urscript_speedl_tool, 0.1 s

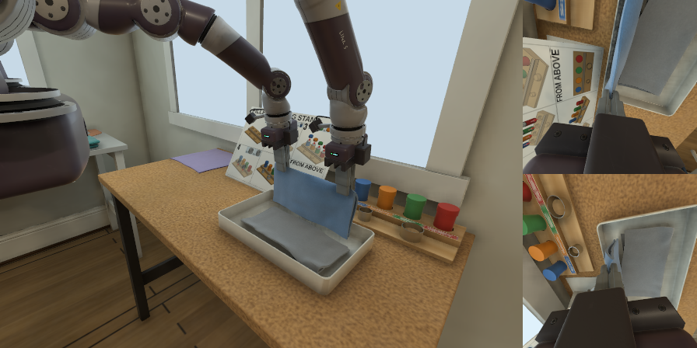R 195 243 533, 14 98 15, -69 20 -70, 5. L 64 240 671, 14 98 15, -68 21 -70, 5. Base. Camera 393, 1 37 93, 100 -2 0

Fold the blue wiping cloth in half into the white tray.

speedl(in_tool([0.010, 0.014, 0.022, 0.00, 0.00, 0.00]), a=5) # right
rq_move(243) # right
speedl(in_tool([0.002, 0.022, 0.019, 0.06, -0.01, 0.00]), a=5) # left
rq_move(243) # left
set_base([0.000, 0.000, 0.00])
